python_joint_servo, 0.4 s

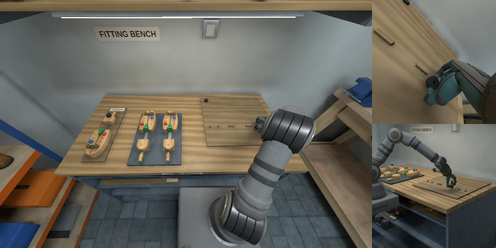R joints 25 31 -18 99 61 32 -79, 497 -264 29, 0 0 -100, 100 -10 0, 14, tips 13 20 91, 14 56 92, 5 37 55. Torso joints 475. Base. Head 0 49. Camera 17 158 623, 65 0 -76, 0 -100 0
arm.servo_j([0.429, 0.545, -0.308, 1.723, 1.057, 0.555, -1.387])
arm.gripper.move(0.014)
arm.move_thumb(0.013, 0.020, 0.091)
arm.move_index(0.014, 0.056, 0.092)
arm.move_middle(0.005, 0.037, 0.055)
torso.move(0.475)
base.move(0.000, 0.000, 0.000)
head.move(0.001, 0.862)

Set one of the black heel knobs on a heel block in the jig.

arm.servo_j([0.385, 0.343, -0.236, 1.879, 0.948, 0.726, -1.562])
arm.gripper.move(0.000)
arm.move_thumb(0.014, 0.025, 0.089)
arm.move_index(0.015, 0.050, 0.089)
arm.move_middle(0.005, 0.037, 0.054)
